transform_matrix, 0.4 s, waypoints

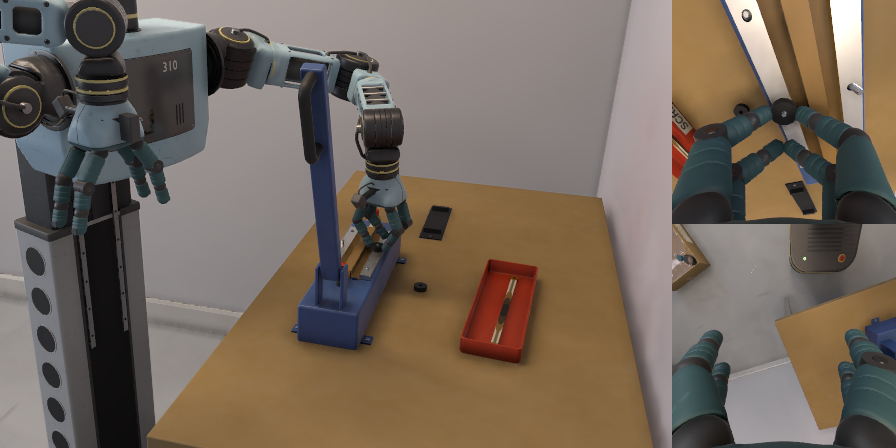R 329 -261 305, 0 0 -100, 0 100 0, 112, tips 19 -66 131, 19 66 131, -19 66 131, -19 -66 131. L 416 272 98, 0 12 -99, -100 1 0, 19, tips 18 17 131, 19 -18 131, -19 -7 127, -19 7 127. Base. Camera 1034 -814 640, -51 77 -38, 82 57 3
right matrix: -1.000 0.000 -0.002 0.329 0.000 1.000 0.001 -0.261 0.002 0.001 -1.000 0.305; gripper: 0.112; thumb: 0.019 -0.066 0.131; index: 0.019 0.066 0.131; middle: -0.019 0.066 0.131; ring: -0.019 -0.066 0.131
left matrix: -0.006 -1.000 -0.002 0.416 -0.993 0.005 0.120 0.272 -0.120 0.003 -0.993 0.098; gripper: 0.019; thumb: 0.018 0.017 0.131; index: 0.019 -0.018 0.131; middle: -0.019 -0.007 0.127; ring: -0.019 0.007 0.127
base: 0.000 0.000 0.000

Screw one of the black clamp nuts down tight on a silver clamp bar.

left matrix: -0.649 -0.756 0.081 0.428 -0.750 0.654 0.095 0.268 -0.125 0.001 -0.992 0.098; gripper: 0.004; thumb: 0.018 0.008 0.127; index: 0.019 -0.006 0.127; middle: -0.019 -0.006 0.127; ring: -0.019 0.006 0.127
